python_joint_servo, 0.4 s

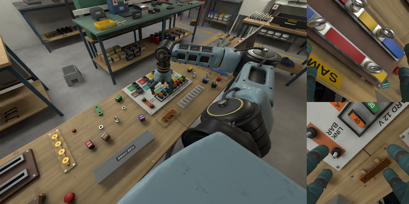R joints 46 88 -49 115 -93 88 -17, 388 -395 1002, 0 -1 -100, -73 -69 0, 72, tips 19 -44 131, 19 44 131, -19 44 131, -19 -44 131. L joints 132 99 -116 125 -86 106 -19, 332 403 1083, 0 -1 -100, 68 -73 1, 112, tips 19 66 131, 19 -66 131, -19 -66 131, -19 66 131. Torso joints 753. Base. Head -45 51. Camera 100 -46 1448, 45 -45 -77, -70 -71 0
right.servo_j([0.802, 1.533, -0.858, 2.001, -1.622, 1.532, -0.300])
right.gripper.move(0.072)
right.move_thumb(0.019, -0.044, 0.131)
right.move_index(0.019, 0.044, 0.131)
right.move_middle(-0.019, 0.044, 0.131)
right.move_ring(-0.019, -0.044, 0.131)
left.servo_j([2.300, 1.730, -2.029, 2.190, -1.502, 1.849, -0.323])
left.gripper.move(0.112)
left.move_thumb(0.019, 0.066, 0.131)
left.move_index(0.019, -0.066, 0.131)
left.move_middle(-0.019, -0.066, 0.131)
left.move_ring(-0.019, 0.066, 0.131)
torso.move(0.753)
base.move(0.000, 0.000, 0.000)
head.move(-0.780, 0.887)

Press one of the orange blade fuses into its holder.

right.servo_j([0.804, 1.545, -0.856, 2.029, -1.618, 1.532, -0.280])
right.move_middle(-0.019, 0.044, 0.132)
left.servo_j([2.302, 1.759, -2.021, 2.196, -1.510, 1.861, -0.342])
base.move(0.017, -0.020, -0.008)
